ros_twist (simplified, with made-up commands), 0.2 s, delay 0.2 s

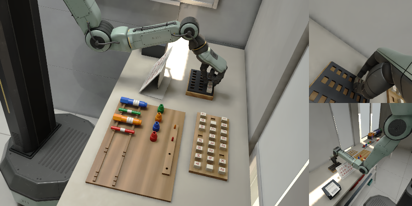R 703 177 50, 3 1 -100, 99 12 3, 5, tips 20 40 148, 22 74 150, 9 54 76, -14 52 67. Base. Camera 767 -869 805, -20 72 -67, 93 36 11

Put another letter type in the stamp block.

twist: {linear: {x: 0.001, y: 0.000, z: 0.009}, angular: {x: 0.00, y: 0.00, z: 0.00}}
gripper: {position: 0.007}
thumb: {thumb_x: -0.001, thumb_y: -0.005, thumb_z: 0.000}
index: {index_x: 0.000, index_y: 0.000, index_z: 0.000}
middle: {middle_x: 0.000, middle_y: 0.000, middle_z: 0.000}
ring: {ring_x: 0.000, ring_y: 0.000, ring_z: 0.000}
cmd_vel: {linear: {x: 0.000, y: 0.000}, angular: {z: 0.00}}
